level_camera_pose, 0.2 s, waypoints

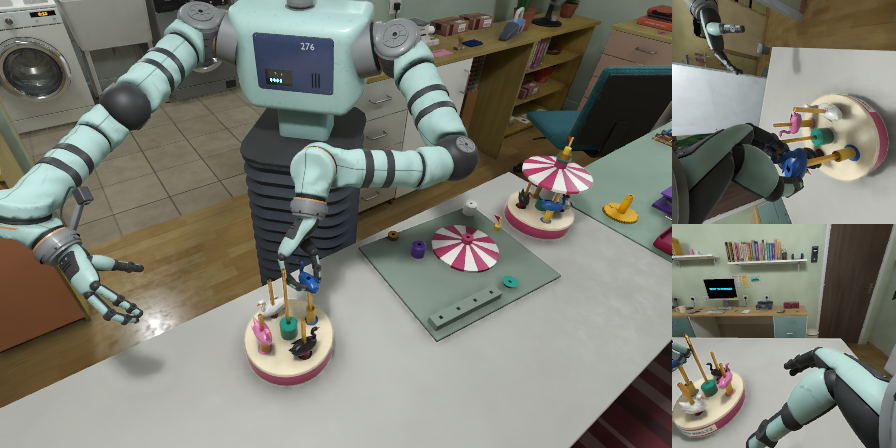R -312 510 421, 68 70 23, 30 2 -95, 81, tips 13 -10 103, 18 89 104, 3 90 105. L -36 543 477, 41 83 -37, 78 -12 61, 19, tips 13 -23 105, 20 -57 106, 6 -53 105. Base. Camera 711, 2 65 76, 100 -2 0
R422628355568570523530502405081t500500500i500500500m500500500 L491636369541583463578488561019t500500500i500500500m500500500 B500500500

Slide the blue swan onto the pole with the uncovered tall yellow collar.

L491638369542583463578488561004t501492499i499505499m499503499
